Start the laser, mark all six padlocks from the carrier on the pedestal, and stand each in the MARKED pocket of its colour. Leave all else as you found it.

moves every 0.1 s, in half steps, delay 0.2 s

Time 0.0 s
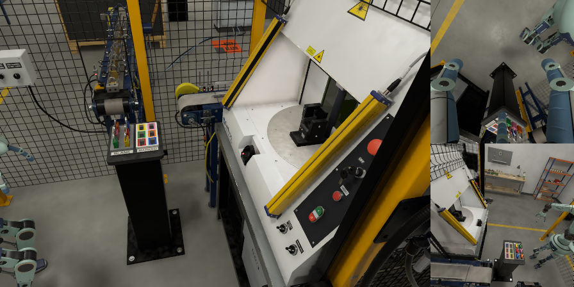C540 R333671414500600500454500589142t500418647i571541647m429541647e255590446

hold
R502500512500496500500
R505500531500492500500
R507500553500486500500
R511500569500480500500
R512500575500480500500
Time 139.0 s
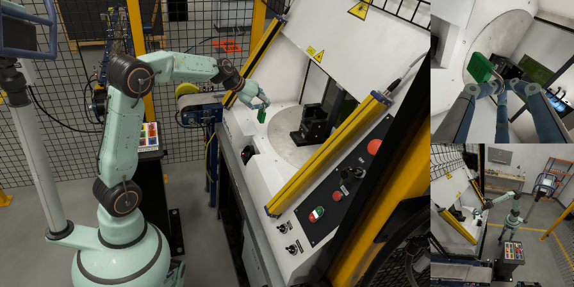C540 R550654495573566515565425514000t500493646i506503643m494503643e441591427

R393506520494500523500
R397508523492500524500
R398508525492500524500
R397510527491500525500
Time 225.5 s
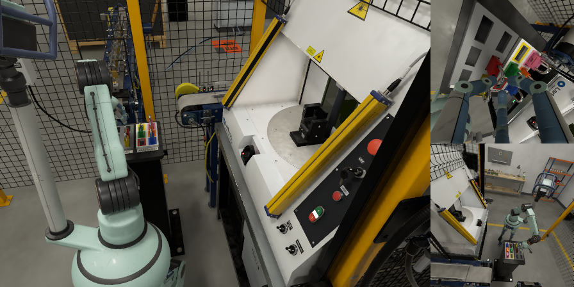C540 R395706533541591509589458518015t500485647i513508647m486508647e406610460

R507518501t500514494i484490491m515490491
R505510502t500524485i475484478m525485479
Rt500526480i470483470m530483471
R500498500t500521484i473486475m527486476
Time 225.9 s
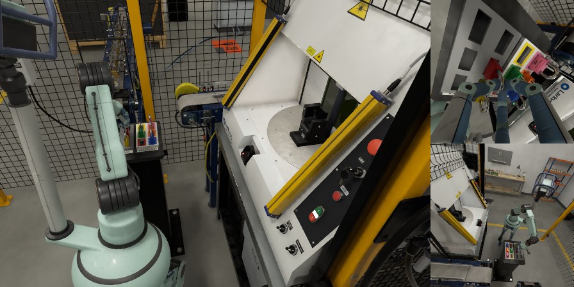C540 R397711533541591509589458518000t500492644i505502643m494503642e406611461

Rt500519487i475487478m525487479
Rt500496502i500502501m499502502
Rt500506497i489495493m511496494
Rt500516490i478489483m521489484
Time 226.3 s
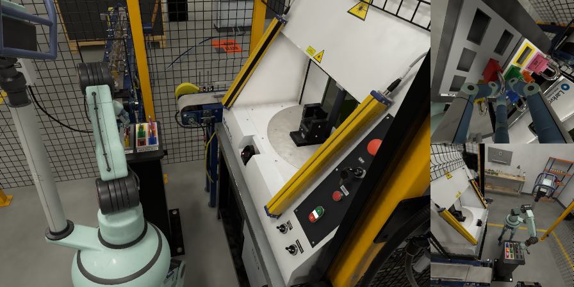C540 R398711533541591509589458518000t500494642i505501642m495501642e406611461

R500496500t500519488i476488481m523488481
R500494500i478489483m522489483
R500490500t500498501i500502501m501502501
R500484500t500506497i490496495m510496495
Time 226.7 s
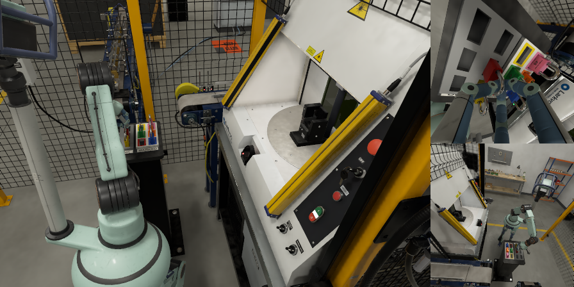C540 R398711533541591509589458518000t500493643i505501642m494501642e406611461

R499474498t500513492i482491487m518491487
R499462498t500514492i482491487m518491487
R500452500t500499500i499501500m501501500
R501438502t500504498i492497496m508497496
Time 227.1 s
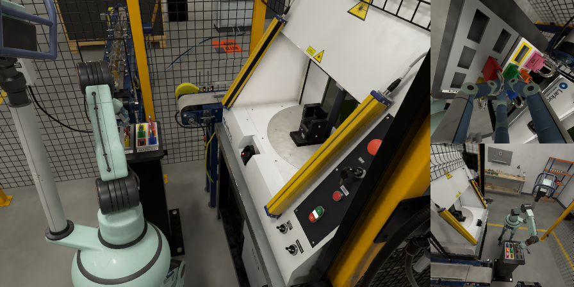C540 R397706533541591509589458518000t500493644i505501643m494501643e407609459

R504428500t500509495i487494492m513494492
R515426494i487494492m513494492
R527426490t500509495
R544430488499500498500t500496502i503503502m497504502
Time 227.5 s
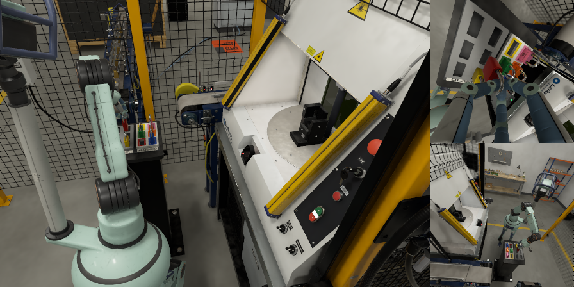C540 R398692533541591509589458518000t500492644i505501644m494501644e410604454

R559440483t500501500i498500500m502501500
R572454478501500497500t500505497i492497496m508497496
R586462475t500508496i489495494m510495494
R592468472500502496500i491496495m508496495
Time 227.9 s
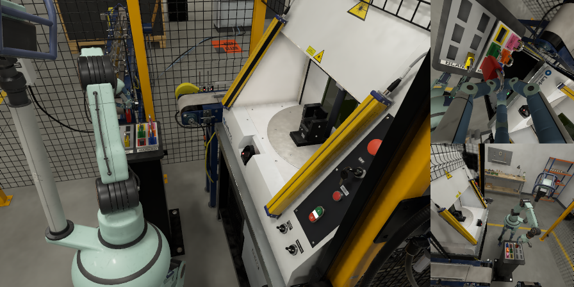C540 R409678530542590509589457518001t500490646i507503645m493503645e417598446

R595472470t500505498i493497496m507497496
R596476472500500496500m506498497
R594476473t500504498i494498497
R595474470501500497500t500503499i495498498m505498498
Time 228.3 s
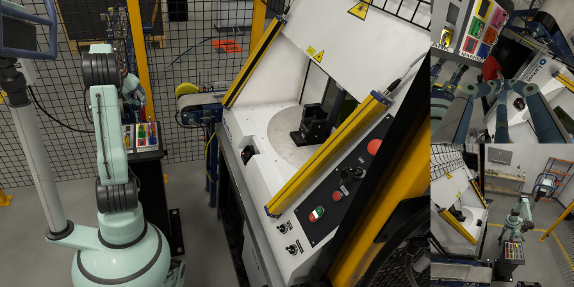C540 R430671524544590509588455518000t500491645i506502645m494502644e424592436

R597472469501500497500i496499498m504499498
R595474470500500496500t500502499i497499498m503499499
R594476473t500502499i497500499m502500499
R594474473500500496500t500501500i498500500m501500500
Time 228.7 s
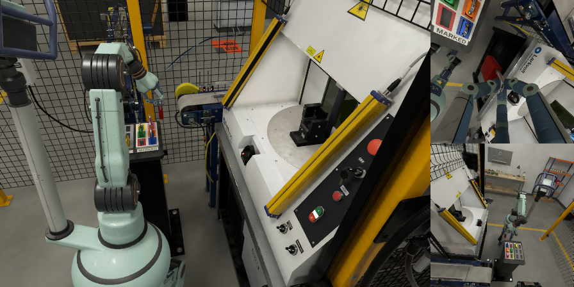C540 R452666517545589510587454518000t500490646i506503645m494503645e429589426

R598474471t500501500i499500500
R598476471500500496500i499500500m500501500
R598476471502502495500t500501500i500501500
R596476472502502495500m500501500
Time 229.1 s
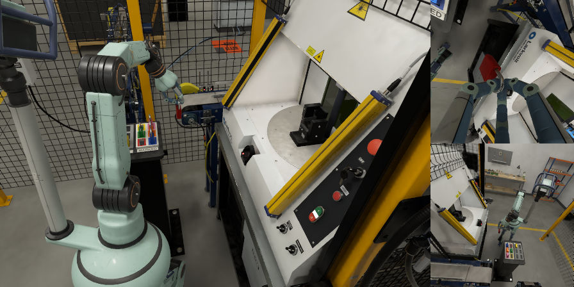C540 R473661511547588510586452518001t500489646i507503646m493504645e430588420

R596478472501500493500t500500499
R598482471501500493500
R599484473503500492500t500501499
R597486474503500492500
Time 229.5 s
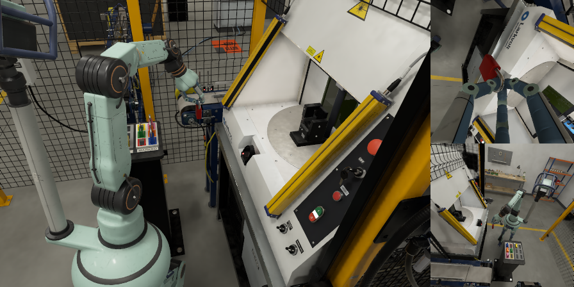C540 R495656504550586510584449517003t500488647i507504646m492504646e431587419

R597488474502500490500t500503499i498499499m502499499
R599492473501500488500
R600494472502500487500
R599496473502500487500m501499500
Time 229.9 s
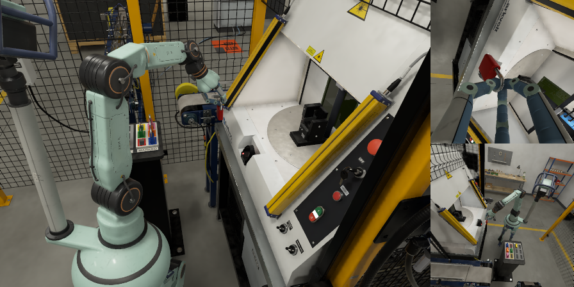C540 R517653498555583511581444517003t500488646i507504646m492504646e433588421

R598498475502500487500t500501500i499500500
R597500478504500486500
R597504478503502485500i500500499m500500499
R597504483503502485500m500501500
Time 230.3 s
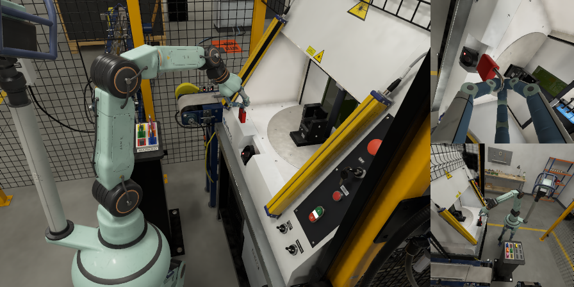C540 R539652492561578513576437516003t500488647i507504646m492504646e440590425

R597504487503500485500i500500499
R598504493503500485500
R594506498503500485500i500500501
R590506504502500483500m500499500
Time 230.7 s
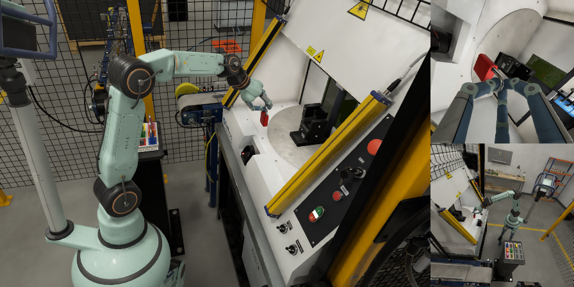C540 R561653488569571514570429514004t500488647i507504646m492505646e450594430

R589506510502500483500
R582506513503500485500
R573504514504500486500
R557504513503498489500
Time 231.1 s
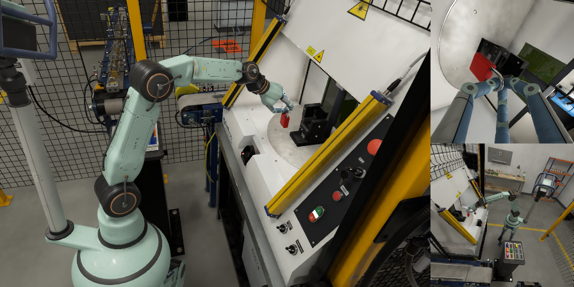C540 R581654489576563515561422513005t500488647i508505647m492505646e462600435

R545504512503498492500
R530502509501500493500
R516500505
R506500503
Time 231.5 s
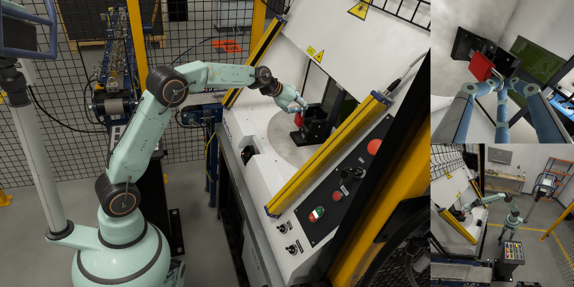C540 R593654491580557517556418512005t500488647i508505647m492505646e469605438

hold
hold
hold
R505500502
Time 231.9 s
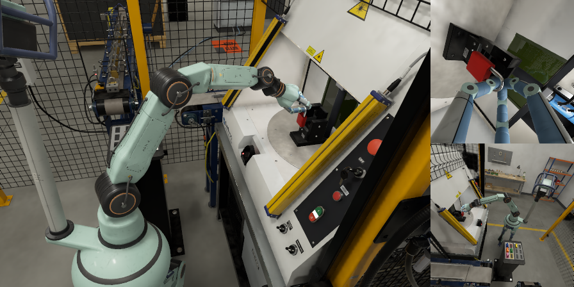C540 R595654492581556516555417512005t500488647i508505647m492505646e470606438

R513500502
R522500504
R531502506
R539500509
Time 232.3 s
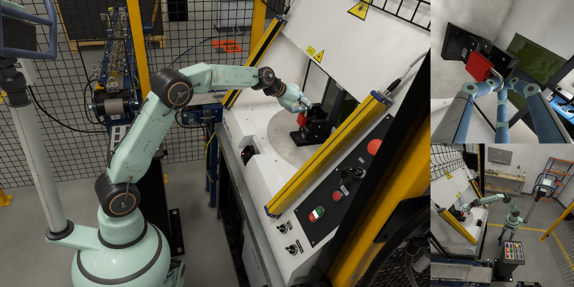C540 R597654492581556516555417512005t500488647i508505647m492505646e473608439

R544500511
R543502509
R540502506
R532502506
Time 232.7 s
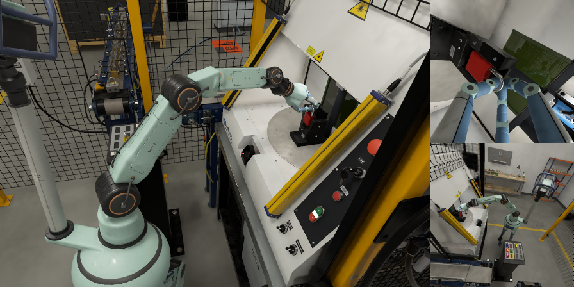C540 R605655494581557516555418512005t500488647i508505647m492505646e481615441

R523502506
R515504503
R508506503
R503508501
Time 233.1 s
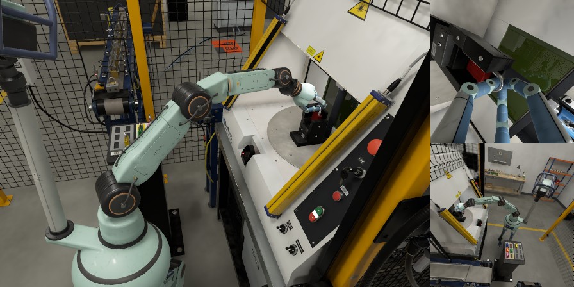C540 R612655496581556516555417512005t500488647i508505647m492505646e486621443

R500508500
R495506498502500499500
R490504498
R490502498
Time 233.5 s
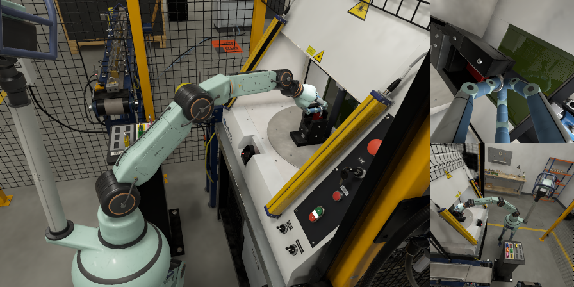C540 R613657496581556516555417511005t500488647i508505647m492505646e486621442

R490506498
R493510499
R496510500
R497508499
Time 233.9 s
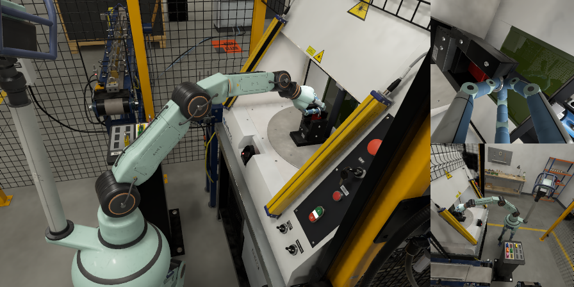C540 R611659495581556517555417511005t500488647i508505647m492505646e484619442

hold
Rt500501499
hold
hold
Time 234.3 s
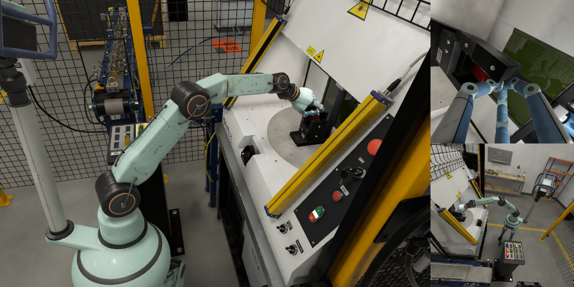C540 R610660495581556517555417511004t500488647i508505647m492505646e484619442

Rt500499500i502501500m498501500
Rt500496500i506503500m494504500
Rt500493500i509505500m492505501
Rm493504500
hold
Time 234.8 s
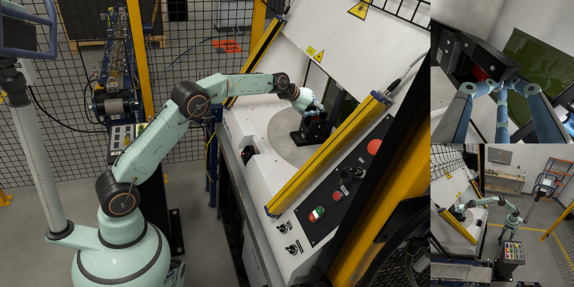C540 R610660495581556517555417511011t500485647i511506646m489507646e484619442

Rm498501500
Ri502501500
hold
R497496499
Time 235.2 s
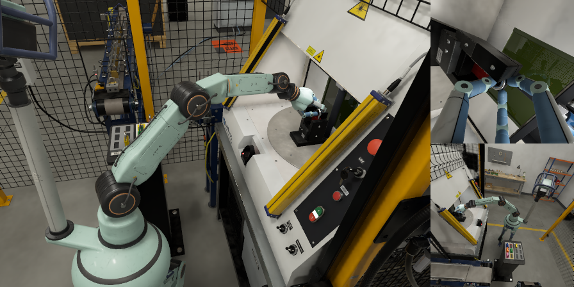C540 R610660495581556517555417511023t500480647i516510646m483510646e484619442

R493490499
R485486497
R474482493
R461478491
R452478491
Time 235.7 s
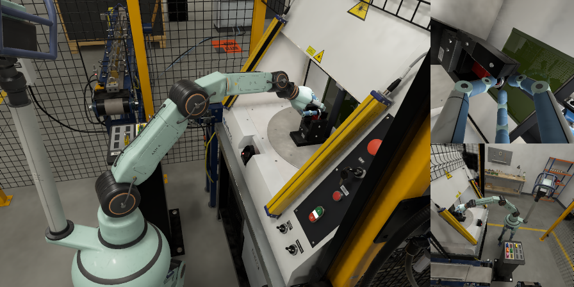C540 R608658495581556517555417511023t500480647i517510646m483510646e480615441

R452482491
R460488492
R472492494
R483496498
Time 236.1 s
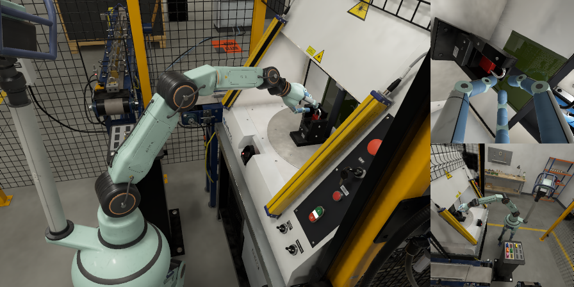C540 R598653493582555517554417511023t500480647i517510646m483510646e472607438

R493500499
hold
hold
R474504493498500501500t500506500i496498500m504498500
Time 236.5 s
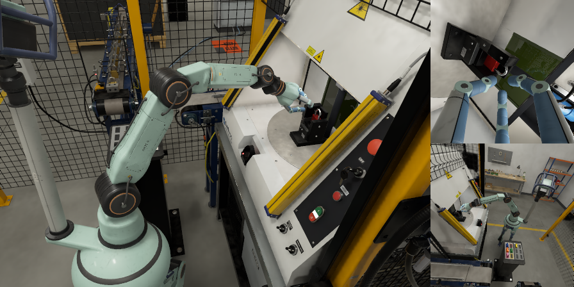C540 R595652492581556517555417511023t500480647i517510646m483510646e470605438

R446510488499500503500
R422512485500500504500t500506500i496498500m504497500
R409514482498500505500t500506500i496497500m504497500
R404518481498500505500t500506500i496497500m504497500
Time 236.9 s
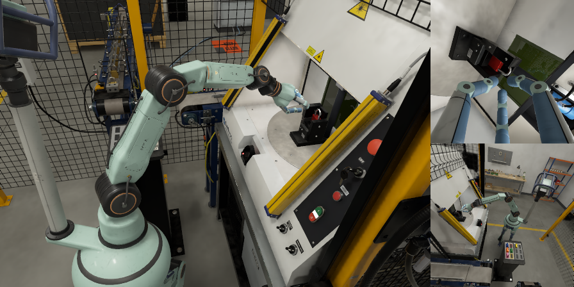C540 R587654490581557517555418511016t500485647i514509646m486508647e462600435

R401522480498500505500t500506500i496497500m505498500
R404526481498500505500t500506500i496498500m505498500
R406530480498502505500i496498500m505498500
R407538479499502507500i496498500m505497500
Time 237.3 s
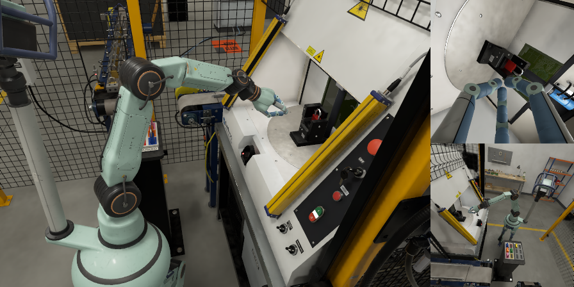C540 R566658486579559517558419512004t500492647i510506647m491505647e447592428

R407546479t500502499i495497500
R412554479498500505500t500504498i497498499m503497498
R420560481498500505500t500505497i495497497m506496496
R424568481498500505500
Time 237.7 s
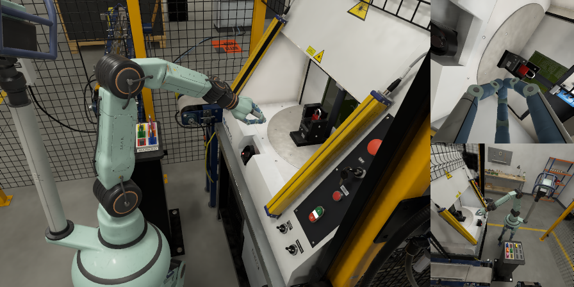C540 R545666481578561516560421512000t500493648i508505648m493505648e436588422

R429572481t500506497i495497496m507496496
R447576485499500503500i495497497
R468580490498502505500
R500576496
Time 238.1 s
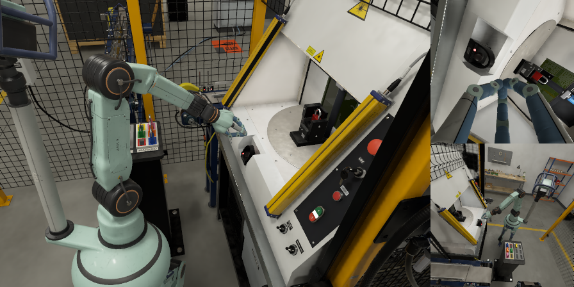C540 R529681477576563516561422513000t500494647i507504647m494505648e434588421

R526566502
R540556506t500505497m506496496
R540544508
R533532507t500504497
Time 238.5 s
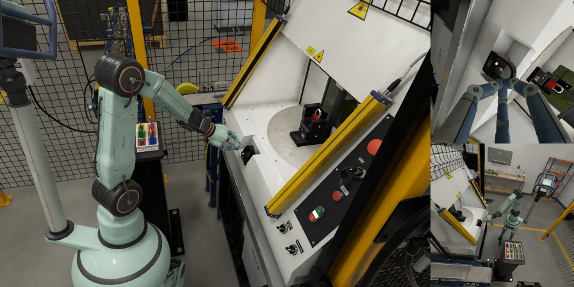C540 R531697477575564515563424513000t500494647i507505647m494505648e443592430

R525524505t500504498m505496497
R518518504m505497497
R513514502
Rt500516491i481489487m520488486
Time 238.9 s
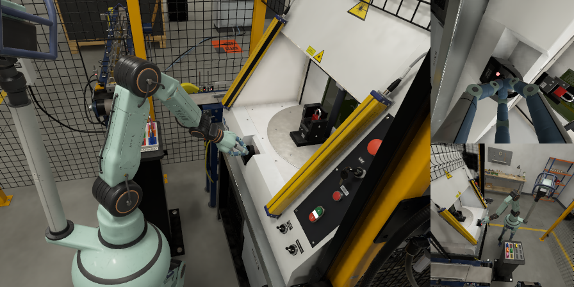C540 R538704478575565515563424513000t500494647i507504647m494505647e450596435

R505504502t500526481i468481471m532480470
R495492498t500532474i463478460m538477459
R480476497
R468458494501500497500t500532475i464478461m537477460
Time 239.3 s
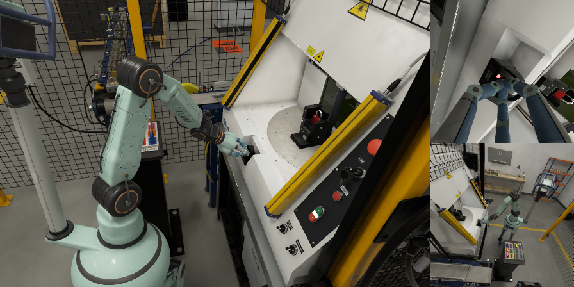C540 R538704478575565515563424513000t500496646i506504646m495505646e449595435

R460446494500500496500
R458436493500500496500
R461428495502500495500
R476426497503500492500
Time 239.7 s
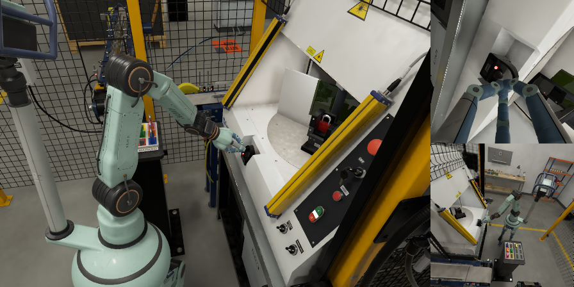C540 R531695477576563515561422513000t500496646i506504646m496505646e439590426

R495420503502500490500
R515422508502500490500t500529477i466480465m534478464
R531430511502500490500t500523483i472483474m529482473
R539436513502500490500t500517488i478487482m523486481
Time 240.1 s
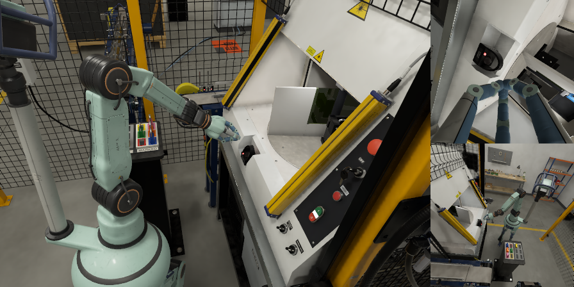C540 R527677477580558517556418511000t500496646i506504646m496505646e430587417

R538442512502500490500t500511492i485492489m515490488
R529456507503500492500t500505496i493497495m507495495
R519470506502500495500t500501499i498500499m502499499
R509486504t500501499i498500499
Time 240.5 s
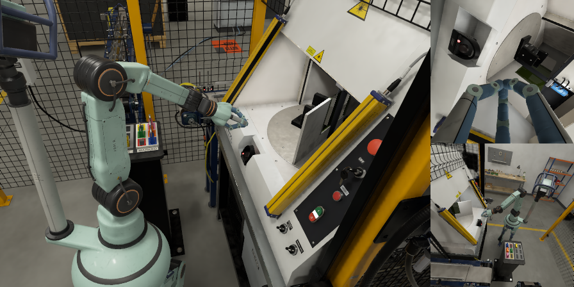C540 R535664479584552517551415511000t500495646i506504646m495505646e429587416

R503496501
hold
R500500500m504498498
hold
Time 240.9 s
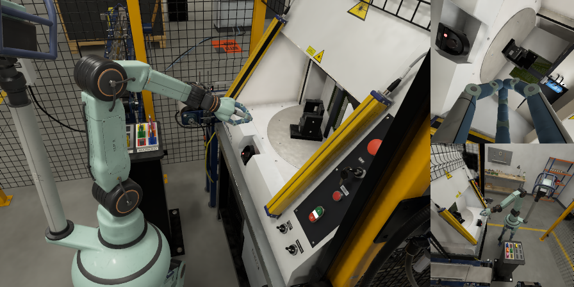C540 R536661480585551517550414510000t500494646i507505646m494505647e430587416

hold
hold
hold
Rt500503499
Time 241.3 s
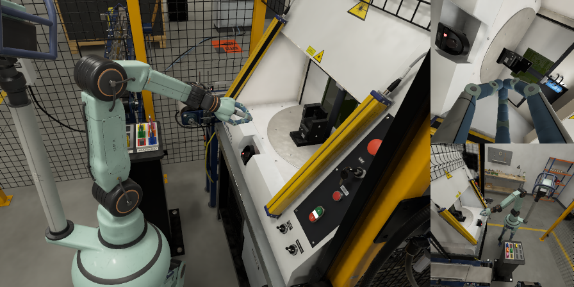C540 R537661480585550517549414510000t500493646i507505646m494505647e430587416

Ri496499499
hold
Ri496499498
hold
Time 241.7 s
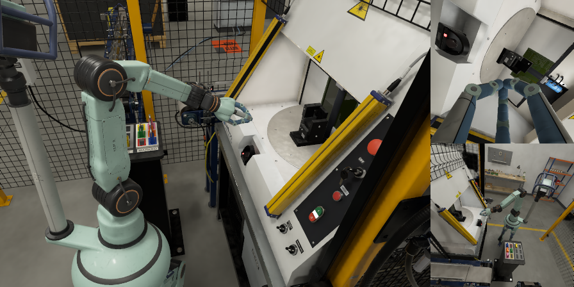C540 R537661480585550517549414510000t500494646i507505647m494506647e430587416

hold
hold
hold
Ri496499498
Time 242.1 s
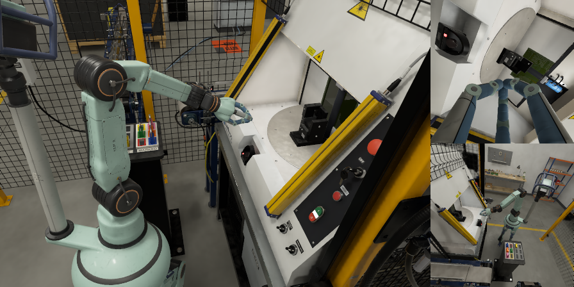C540 R537661480585550517549414510000t500494646i507505646m494506647e430587416

hold
Rm504497498
hold
hold
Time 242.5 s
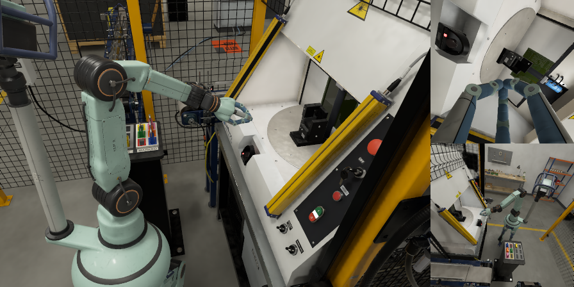C540 R537661480585550517549414510000t500494646i507505646m494506647e430587416

Ri495499498
hold
hold
Rt500503498
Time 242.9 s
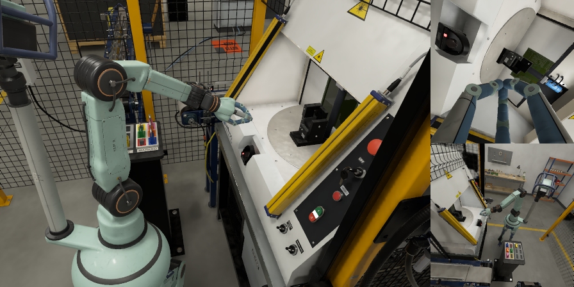C540 R537661480585550517549414510000t500494646i507506646m494505647e430587416

hold
hold
Rt500503499
hold
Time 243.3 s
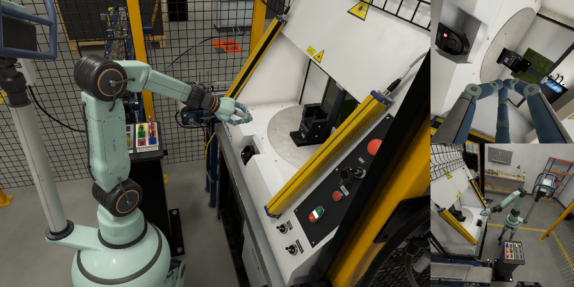C540 R537661480585550517549414510000t500494646i507506646m494505647e430587416

hold
hold
hold
hold
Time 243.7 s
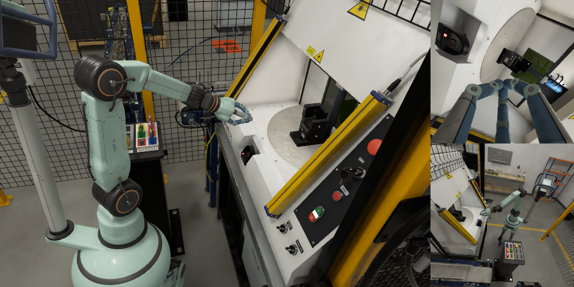C540 R537661480585550517549414510000t500494646i507506646m494506647e430587416

hold
hold
hold
hold
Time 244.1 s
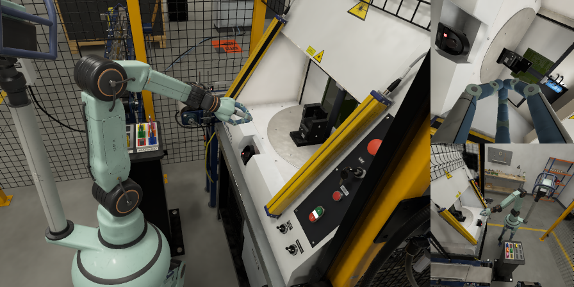C540 R537661480585550517549414510000t500494646i507506646m494506647e430587416

Rt500504498
hold
Rm505497497
hold
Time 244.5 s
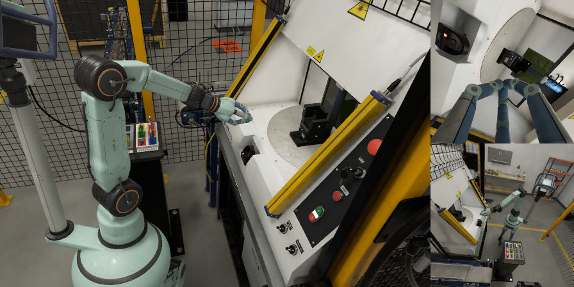C540 R537661480585550517549414510000t500494646i507506646m494506647e430587416

hold
hold
hold
hold
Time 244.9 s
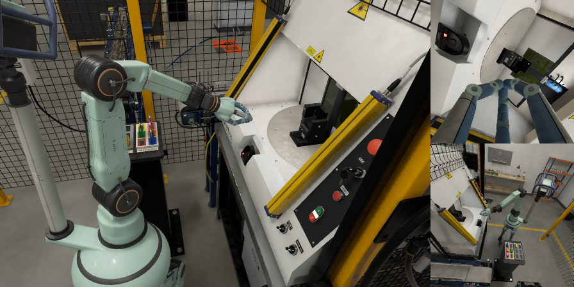C540 R537661480585550517549414510000t500494646i507506646m494506647e430587416

hold
hold
hold
hold
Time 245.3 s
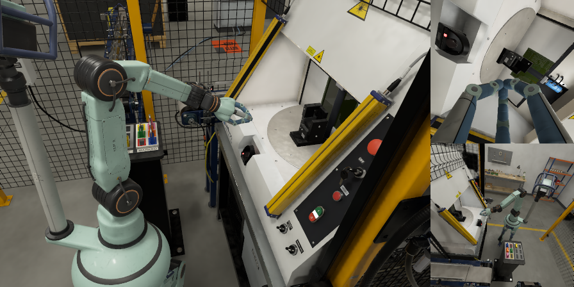C540 R537661480585550517549414510000t500494646i507506646m494506647e430587416

hold
hold
hold
hold
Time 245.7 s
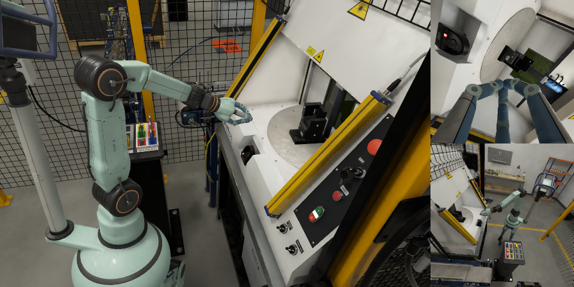C540 R537661480585550517549414510000t500494646i507506646m494506647e430587416

hold
hold
hold
hold
